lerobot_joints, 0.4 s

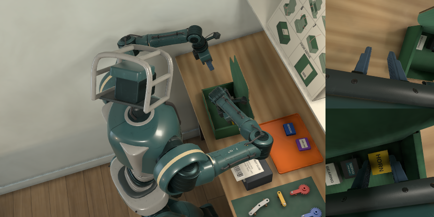R joints 72 5 -97 91 53 -89 111, 440 31 30, 32 -13 -94, -36 -93 0, 39. L joints 52 58 -51 104 72 -86 18, 489 294 122, 22 -13 -97, -34 -94 5, 35. Torso joints 399. Base. Camera -161 -821 1591, 19 57 -80, 85 -50 -16
{"right_j1.pos": 71.9, "right_j2.pos": 5.4, "right_j3.pos": -97.3, "right_j4.pos": 91.0, "right_j5.pos": 52.6, "right_j6.pos": -88.8, "right_j7.pos": 110.6, "right_grip.pos": 35, "left_j1.pos": 52.4, "left_j2.pos": 58.5, "left_j3.pos": -50.7, "left_j4.pos": 103.9, "left_j5.pos": 71.5, "left_j6.pos": -85.5, "left_j7.pos": 17.6, "left_grip.pos": 32, "t1.pos": 399.2, "forward.pos": 0.0, "left.pos": 0.0, "turn_left.pos": 0.0}

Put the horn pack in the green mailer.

{"right_j1.pos": 71.0, "right_j2.pos": 5.3, "right_j3.pos": -97.8, "right_j4.pos": 90.3, "right_j5.pos": 51.7, "right_j6.pos": -88.1, "right_j7.pos": 110.5, "right_grip.pos": 25, "left_j1.pos": 52.4, "left_j2.pos": 58.5, "left_j3.pos": -50.6, "left_j4.pos": 103.9, "left_j5.pos": 71.5, "left_j6.pos": -85.5, "left_j7.pos": 17.6, "left_grip.pos": 32, "t1.pos": 399.1, "forward.pos": 0.0, "left.pos": 0.0, "turn_left.pos": 0.0}
